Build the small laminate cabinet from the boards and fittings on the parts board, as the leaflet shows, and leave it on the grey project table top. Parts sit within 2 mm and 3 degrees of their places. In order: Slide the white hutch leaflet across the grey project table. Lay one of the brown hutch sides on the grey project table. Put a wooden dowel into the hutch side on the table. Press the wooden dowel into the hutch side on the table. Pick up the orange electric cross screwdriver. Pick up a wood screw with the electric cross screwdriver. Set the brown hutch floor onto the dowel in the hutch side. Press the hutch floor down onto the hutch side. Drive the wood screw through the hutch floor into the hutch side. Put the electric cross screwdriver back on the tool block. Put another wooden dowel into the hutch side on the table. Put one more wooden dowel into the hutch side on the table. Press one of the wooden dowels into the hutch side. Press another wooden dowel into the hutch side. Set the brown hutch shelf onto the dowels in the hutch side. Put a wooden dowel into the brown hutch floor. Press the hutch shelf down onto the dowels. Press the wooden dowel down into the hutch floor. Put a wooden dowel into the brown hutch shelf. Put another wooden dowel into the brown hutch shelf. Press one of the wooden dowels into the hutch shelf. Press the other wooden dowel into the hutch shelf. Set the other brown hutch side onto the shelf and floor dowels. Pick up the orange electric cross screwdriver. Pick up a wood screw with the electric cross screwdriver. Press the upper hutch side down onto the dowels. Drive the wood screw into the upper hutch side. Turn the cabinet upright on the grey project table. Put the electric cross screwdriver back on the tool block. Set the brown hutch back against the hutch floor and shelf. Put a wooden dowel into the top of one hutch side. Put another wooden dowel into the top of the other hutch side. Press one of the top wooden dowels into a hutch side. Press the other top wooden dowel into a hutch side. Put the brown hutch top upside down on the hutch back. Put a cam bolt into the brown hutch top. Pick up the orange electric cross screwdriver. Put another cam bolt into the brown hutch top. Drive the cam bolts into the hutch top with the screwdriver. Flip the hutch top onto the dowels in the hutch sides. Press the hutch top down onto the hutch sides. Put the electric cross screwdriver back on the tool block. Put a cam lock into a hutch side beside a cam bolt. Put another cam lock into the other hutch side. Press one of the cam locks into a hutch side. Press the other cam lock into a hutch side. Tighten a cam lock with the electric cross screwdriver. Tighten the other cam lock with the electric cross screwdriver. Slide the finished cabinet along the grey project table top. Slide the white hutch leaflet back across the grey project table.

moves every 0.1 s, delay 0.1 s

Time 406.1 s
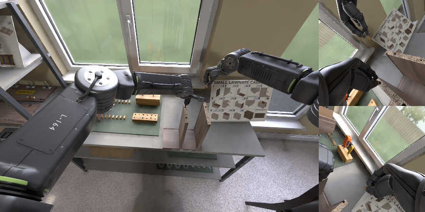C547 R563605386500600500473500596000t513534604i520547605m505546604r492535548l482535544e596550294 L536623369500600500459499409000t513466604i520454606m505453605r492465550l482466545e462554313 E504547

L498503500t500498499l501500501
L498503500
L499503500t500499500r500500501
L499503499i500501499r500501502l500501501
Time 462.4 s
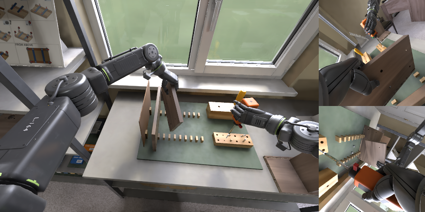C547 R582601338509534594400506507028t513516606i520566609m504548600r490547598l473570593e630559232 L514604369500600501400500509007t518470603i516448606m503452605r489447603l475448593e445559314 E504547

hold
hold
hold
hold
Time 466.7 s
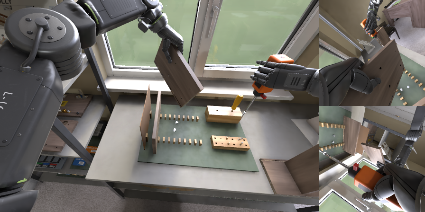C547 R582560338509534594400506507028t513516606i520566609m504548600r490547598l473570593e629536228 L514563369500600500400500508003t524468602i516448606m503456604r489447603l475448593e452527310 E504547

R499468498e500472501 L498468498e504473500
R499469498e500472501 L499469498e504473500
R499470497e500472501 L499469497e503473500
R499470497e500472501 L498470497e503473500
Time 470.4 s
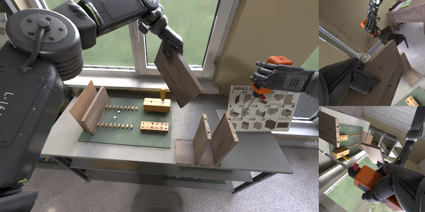C547 R582561338509534594400506507028t513516606i520566609m504548600r490547598l473570593e625535229 L514564369500600500400500509003t524468602i516448606m503456604r489447603l475448593e449526311 E504547

B479436500
B480437500
B481440500
B482443500
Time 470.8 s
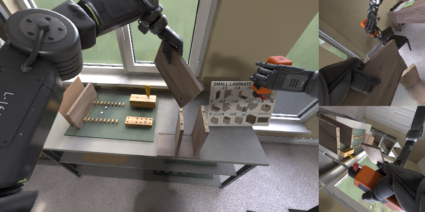C547 R582561338509534594400506507028t513516606i520566609m504548600r490547598l473570593e625535229 L514564369500600500400500508003t524468602i516448606m503456604r489447603l475448593e449526312 E504547

B483445500
B484448500
B485452500
B486456500
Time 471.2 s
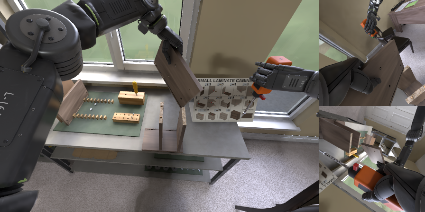C547 R582561338509534594400506507028t513516606i520566609m504548600r490547598l473570593e626535229 L514564369500600500400500508003t524468602i516448606m503456604r489447603l475448593e449526311 E504547

B487460500
B488464500
B490468500
B491473500
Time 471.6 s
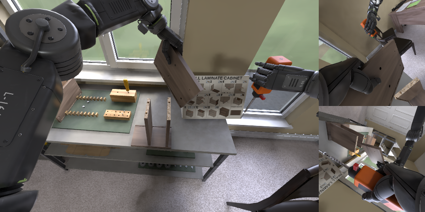C547 R582561338509534594400506507028t513516606i520566609m504548600r490547598l473570593e626535229 L514564369500600500400500508003t524468602i516448606m503456604r489447603l475448593e450526311 E504547

B493478500
B494483500
B496488500
B498493500
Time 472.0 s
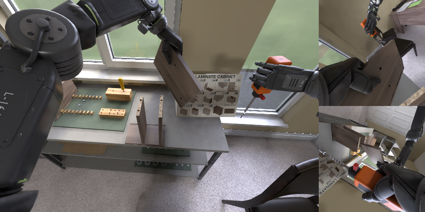C547 R582561338509534594400506507028t513516606i520566609m504548600r490547598l473570593e627535228 L513564369500600500400500508003t524468602i516448606m503456604r489447603l475448593e451526311 E504547

hold
hold
hold
hold
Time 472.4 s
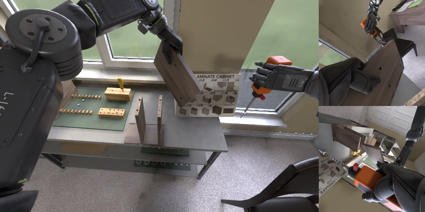C547 R582561338509534594400506507028t513516606i520566609m504548600r490547598l473570593e629535228 L514564369500600500400500508003t524468602i516448606m503456604r489447603l475448593e452526310 E504547

hold
L493487495504497495500e477495498
L485476494508494490500e452493494
L477466492512492485500e436492492
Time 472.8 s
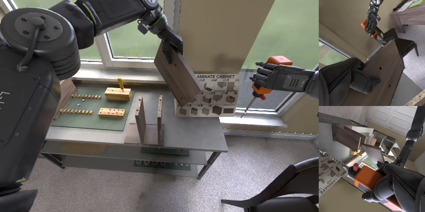C547 R582561338509534594400506507028t513516606i520566609m504548600r490547598l473570593e628535227 L513563369502600502400502507003t524468602i516448606m503456604r489447603l475448593e450526310 E504547

L475463491513492483500e436499489
L476462491514492483500
L478463491514492483500
L479463492514492483500
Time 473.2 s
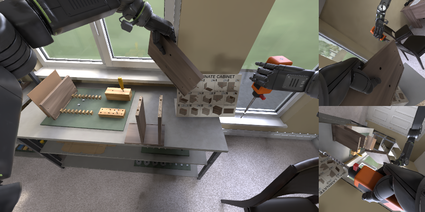C547 R583561338509534594400506507028t513516606i520566609m504548600r490547598l473570593e629535228 L507552367519596519402519499003t524468602i516448606m503456604r489447603l475448593e430524307 E504547

L479464492513492483500
L478464492513492483500
L478465491513492484500
L478464491513492484500e467501479
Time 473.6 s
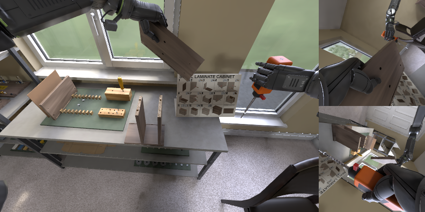C547 R583561338509534594400506507028t513516606i520566609m504548600r490547598l473570593e629535228 L501540366534587536408538494003t524468602i516448606m503456604r489447603l475448593e414524300 E504547

L478466491513492484500e470502479
L479473492513492484500e471506480
L479482493513492484500e472511481
L480498493513492484500e472518483
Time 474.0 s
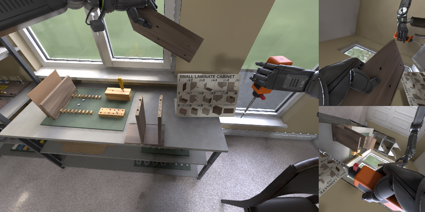C547 R583561339509534594400506507028t513516606i520566609m504548600r490547598l473570593e629535228 L495529365544573552417555493003t524468602i516448606m503456604r489447603l475448593e403524293 E504547

L480515493513492484500e472526484
L481535492513493484500e473535486
L481549492513493484500e476546489
L482559493512493485500e479561492
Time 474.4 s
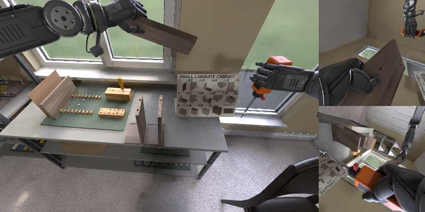C547 R583561339509534594400506507028t513516606i520566609m504548600r490547598l473570593e629535228 L489535364550556566428570496003t524468602i516448606m503456604r489447603l475448593e394531287 E504547

L482563493512492485500
L482565493512492485500
L482565493513492485500
L483565492513493485500
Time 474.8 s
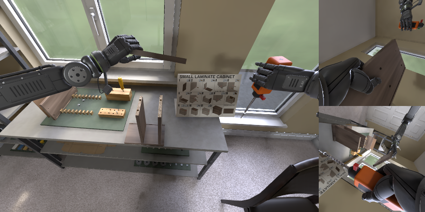C547 R583561339509534594400506507028t513516606i520566609m504548600r490547598l473570593e629536228 L482555363551537578441581500003t524468602i516448606m503456604r489447603l475448593e387551284 E504547

L485565492513493485500
L485566492513493485500
L485566493512493485500
L484567494512493485500
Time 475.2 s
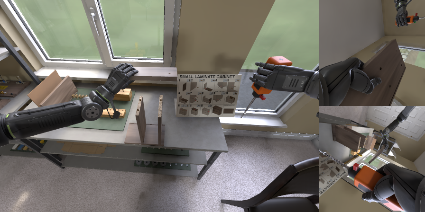C547 R583561339509534594400506507028t513516606i520566609m504548600r490547598l473570593e629535228 L477576361548516586455589508003t524468602i516448606m503456604r489447603l475448593e388567282 E504547

L485566494512493485500e525544509
L486560495512493486500e527544508
L489551495510494488500e527543504
L492539496508495491500e523538499
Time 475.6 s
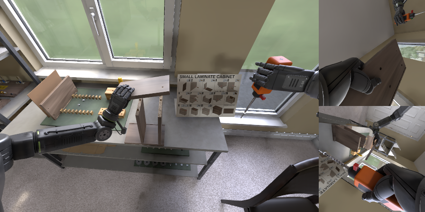C547 R583561339509534594400506507028t513516606i520566609m504548600r490547598l473570593e629535228 L471597360543497590470594518003t524468602i516448606m503456604r489447603l475448593e394581283 E504547

L494527497505496493500e518529497
L497516498e513520497
L498508499e507512497
L499503499501499499500
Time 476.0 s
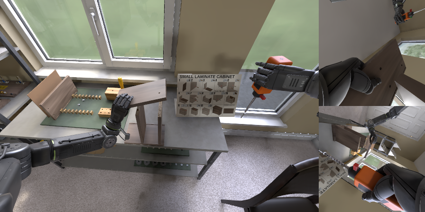C547 R583561339509534594400506507028t513516606i520566609m504548600r490547598l473570593e629535228 L469606359539489592476594522003t524468602i516448606m503456604r489447603l475448593e400591282 E504547

hold
hold
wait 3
L500498500
L500498500501500499500
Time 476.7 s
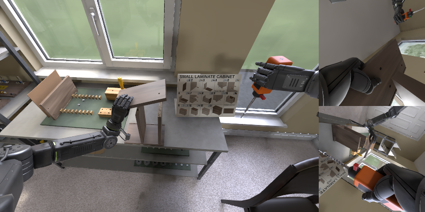C547 R583561339509534594400506507028t513516606i520566609m504548600r490547598l473570593e629535228 L469607359538488592476594522003t524468602i516448606m503456604r489447603l475448593e401593282 E504547

hold
hold
hold
L499500499501501502500
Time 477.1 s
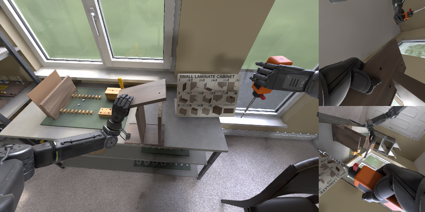C547 R583561339509534594400506507028t513516606i520566609m504548600r490547598l473570593e629535228 L469606359538488592476594523003t524468602i516448606m503456604r489447603l475448593e401593282 E504547

L499503499503501504500
L498505499504502506500e501502498
L498505499504502507500e501504497
L498505500503502508500e500503497
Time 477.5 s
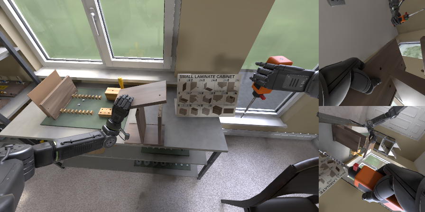C547 R583561339509534594400506507028t513516606i520566609m504548600r490547598l473570593e629535228 L469608360540487591471592526003t524468602i516448606m503456604r489447603l475448593e401593282 E504547

L498505500503502508500e500502498
L498505500504502507500e501502499
L498506500504502507500e502502500
L498506500504502507500e502501501
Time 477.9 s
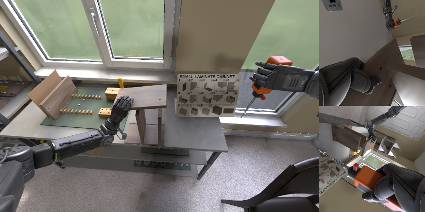C547 R583561339509534594400506507028t513516606i520566609m504548600r490547598l473570593e629535228 L469610360543488589463588530003t524468602i516448606m503456604r489447603l475448593e401594281 E504547

L498505500504501508500
L498504500504501507500
L498504500503501506500
L499503499502501504500
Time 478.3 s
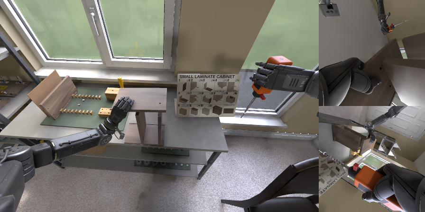C547 R583561339509534594400506507028t513516606i520566609m504548600r490547598l473570593e629535228 L469612360546488588456583534003t524468602i516448606m503456604r489447603l475448593e401594281 E504547

L499501499502501503500
hold
hold
hold
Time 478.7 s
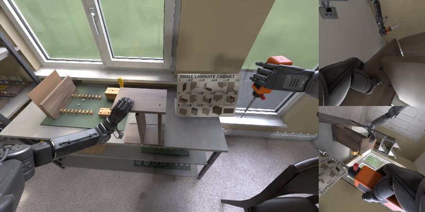C547 R583561339509534594400506507028t513516606i520566609m504548600r490547598l473570593e629535228 L469613361547488587453581536003t524468602i516448606m503456604r489447603l475448593e401593282 E504547

L500499498500500499500
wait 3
L499498499
hold
L499500498
L499503498500499499500
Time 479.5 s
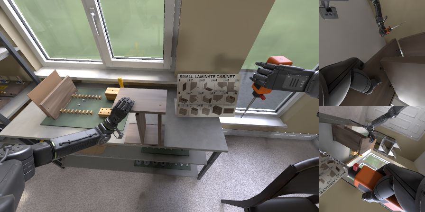C547 R583561339509534594400506507028t513516606i520566609m504548600r490547598l473570593e629535228 L469613361547489587453581536003t524468602i516448606m503456604r489447603l475448593e401593282 E504547

L499505497
L499505498
L499504498500499500500
L499503498
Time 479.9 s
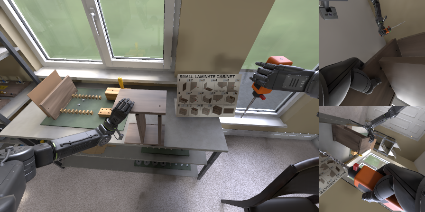C547 R583561339509534594400506507028t513516606i520566609m504548600r490547598l473570593e629535228 L468615360546489588453581535003t524468602i516448606m503456604r489447603l475448593e402594281 E504547

L499503498
L499503498
L500503499
L500503499
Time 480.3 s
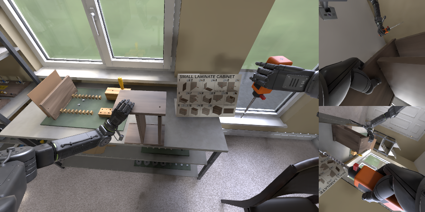C547 R583561339509534594400506507028t513516606i520566609m504548600r490547598l473570593e629535228 L468617360546489588453581534003t524468602i516448606m503456604r489447603l475448593e402595281 E504547

hold
hold
hold
L499501498t498465475i501524488m501512493r500501500
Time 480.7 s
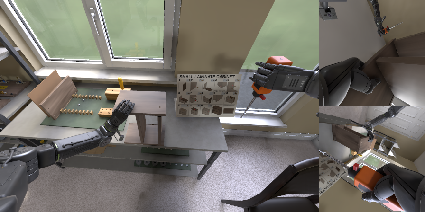C547 R583561339509534594400506507028t513516606i520566609m504548600r490547598l473570593e629535228 L469617361546489588453581534003t524468602i516448606m503456604r489447603l475448593e403595282 E504547

Lt497485494i501510497m500505498
Lt500501500i500499500m500499500r500499500
Lr500498500l500498500
Lt500502500i500499500m500499500r500497500l500497500
Lt499502500i500499500m500498500r500497500l500497500
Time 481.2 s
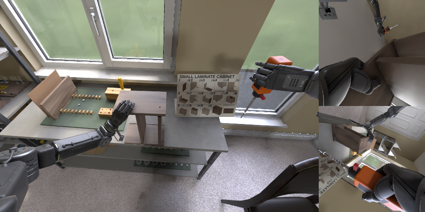C547 R583561339509534594400506507028t513516606i520566609m504548600r490547598l473570593e629535228 L468617360546489588453581534008t525470602i516445606m503454605r489447603l475447593e403596282 E504547

Lt497505501i500497500m500493500r500495500l501494499
Lt492511502i501491499m500485500r500491499l500492499
Lt491515502i502486498m500483500r500489499l501489500
Lt493511501i502487498r500493499l501491500
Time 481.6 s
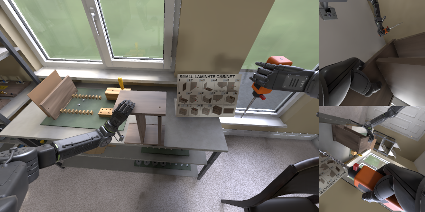C547 R583561339509534594400506507028t513516606i520566609m504548600r490547598l473570593e629535228 L468618360546489588453581534025t520478604i516439606m503443605r489439602l475439592e403596282 E504547

Lt495506501i501497500
Lt497502500i500503500
Lt498501500i500504501l501500500
hold
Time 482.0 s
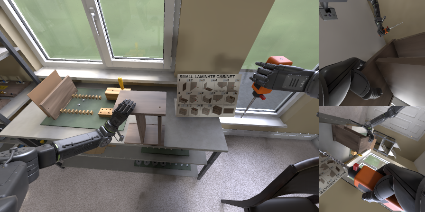C547 R583561339509534594400506507028t513516606i520566609m504548600r490547598l473570593e629535228 L468618360546489588453581535040t513487604i517434605m503434605r489434602l477432592e403596282 E504547

hold
L498499478
L496499458
L495499446
L495498448
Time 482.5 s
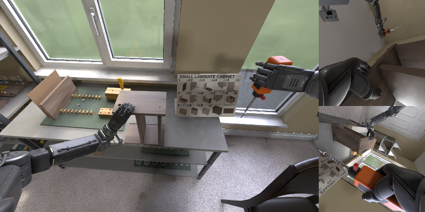C547 R583561339509534594400506507028t513516606i520566609m504548600r490547598l473570593e629535228 L468618352545489588453581534040t513487604i517434605m503434605r489434602l477432592e400595278 E504547

L496499459
L497499471
L498500483
L499499491
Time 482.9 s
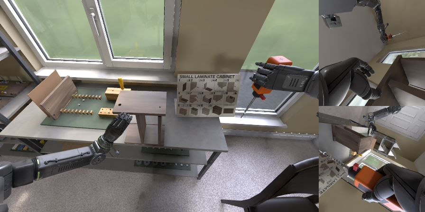C547 R583561339509534594400506507028t513516606i520566609m504548600r490547598l473570593e629536229 L467618340545489588453581534040t513487604i517434605m503434605r489434602l477432592e393594271 E504547

L499499495
hold
hold
hold
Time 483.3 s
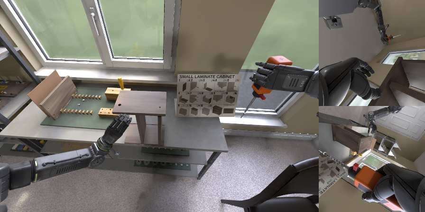C547 R583561339509534594400506507028t513516606i520566609m504548600r490547598l473570593e629535228 L467618338546489588453581534040t513487604i517434605m503434605r489434602l477432592e392593270 E504547

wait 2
Lt513495501i501491500m500496501r501499500
Lt535476494i502473496m500481502r500490501l499497499
Lt543458481i503460487m500461497r498470498l495487496
Lt529446467i504458477m501449485r496455487l492477491
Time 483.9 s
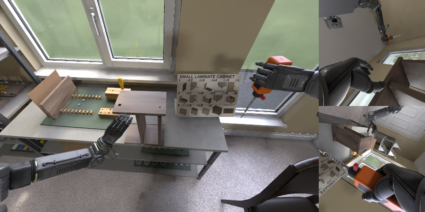C547 R583561339509534594400506507028t513516606i520566609m504548600r490547598l473570593e629535228 L467618338546489588453581535043t538474603i519415604m503421607r489427603l477430591e392593270 E504547

Lt503448463i503475484m501463484r497462483l492474486
Lt488465475r498480487l495481487
Lt492486490i500496495m500493493r499492493
Lt499501501i497506506m500502501l499496496
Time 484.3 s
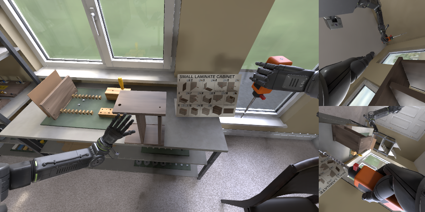C547 R583561339509534594400506507028t513516606i520566609m504548600r490547598l473570593e629535228 L467618338546489588453581535024t553416564i522382585m504377591r486384587l468401577e392593270 E504547

Lt497512509i492530519m499536515r501516510l500504503
Lt489523511i493557522m500575503r504560511l504534513
Lt478532506i496562512m502577470r506580482l511562497
Lt472534496i500548501m502547461r505560460l512558472
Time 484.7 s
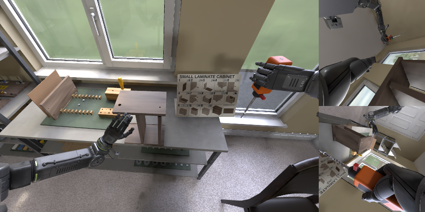C547 R583561339509534594400506507028t513516606i520566609m504548600r490547598l473570593e629535228 L467618338546489588453581535000t544431574i514424607m503435601r488425600l472422587e392593270 E504547

Lt480523493i500524497m502514472r502523462l503531464
Lt488514495i500509498r501503482l504507477
Lt495503497m500500495r500500494l503500493
L499496498499500501500t498502499l501500498
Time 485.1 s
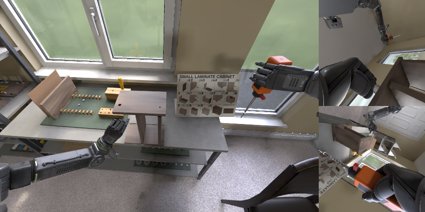C547 R583561339509534594400506507028t513516606i520566609m504548600r490547598l473570593e629535228 L467618338546489588453581535000t520461568i514457605m505464564r492466557l480468552e392593270 E504547

L500478494494503503500t499502499i500502499r500500499
L500458489488507505500
L500448486483510506500t499501500
L501449487480511507500
